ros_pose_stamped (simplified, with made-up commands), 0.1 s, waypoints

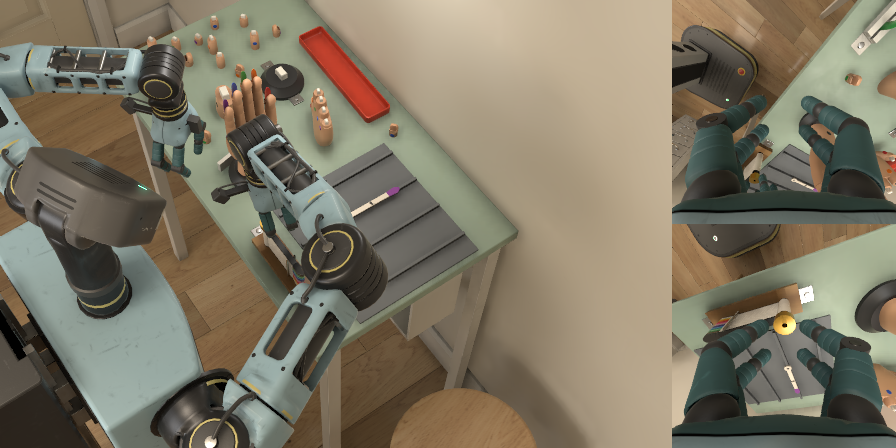R 391 147 871, 8 -3 -100, 31 95 0, 31, tips 19 -23 131, 19 24 131, -19 23 131, -19 -23 131. L 321 336 895, 0 0 -100, 82 57 0, 35, tips 19 25 131, 19 -26 131, -19 -26 131, -19 26 131. Base. Camera -35 -615 2227, 31 43 -85, 80 -59 -1
right_pose: {position: {x: 0.3909, y: 0.1467, z: 0.8705}, orientation: {x: 0.159, y: 0.986, z: -0.009, w: 0.043}}
right_gripper: {position: 0.0308}
right_thumb: {thumb_x: 0.0189, thumb_y: -0.0231, thumb_z: 0.1313}
right_index: {index_x: 0.0186, index_y: 0.0238, index_z: 0.1309}
right_middle: {middle_x: -0.0186, middle_y: 0.0229, middle_z: 0.1309}
right_ring: {ring_x: -0.0186, ring_y: -0.0230, ring_z: 0.1308}
left_pose: {position: {x: 0.3208, y: 0.3364, z: 0.8951}, orientation: {x: 0.461, y: 0.887, z: -0.002, w: 0.000}}
left_gripper: {position: 0.0348}
left_thumb: {thumb_x: 0.0186, thumb_y: 0.0254, thumb_z: 0.1312}
left_index: {index_x: 0.0186, index_y: -0.0256, index_z: 0.1314}
left_middle: {middle_x: -0.0186, middle_y: -0.0256, middle_z: 0.1314}
left_ring: {ring_x: -0.0186, ring_y: 0.0256, ring_z: 0.1314}
base: {forward: 0.0000, left: 0.0000, turn_left: 0.000}

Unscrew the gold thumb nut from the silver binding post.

right_pose: {position: {x: 0.3753, y: 0.1345, z: 0.8709}, orientation: {x: 0.663, y: 0.747, z: -0.031, w: 0.034}}
right_gripper: {position: 0.0309}
right_thumb: {thumb_x: 0.0188, thumb_y: -0.0231, thumb_z: 0.1314}
right_index: {index_x: 0.0186, index_y: 0.0246, index_z: 0.1309}
right_middle: {middle_x: -0.0186, middle_y: 0.0228, middle_z: 0.1307}
right_ring: {ring_x: -0.0186, ring_y: -0.0225, ring_z: 0.1306}
left_pose: {position: {x: 0.3206, y: 0.3365, z: 0.8947}, orientation: {x: 0.461, y: 0.887, z: -0.002, w: 0.000}}
left_gripper: {position: 0.0352}
left_thumb: {thumb_x: 0.0186, thumb_y: 0.0256, thumb_z: 0.1312}
left_index: {index_x: 0.0186, index_y: -0.0259, index_z: 0.1314}
left_middle: {middle_x: -0.0186, middle_y: -0.0260, middle_z: 0.1314}
left_ring: {ring_x: -0.0186, ring_y: 0.0260, ring_z: 0.1314}
base: {forward: -0.0002, left: -0.0001, turn_left: 0.000}
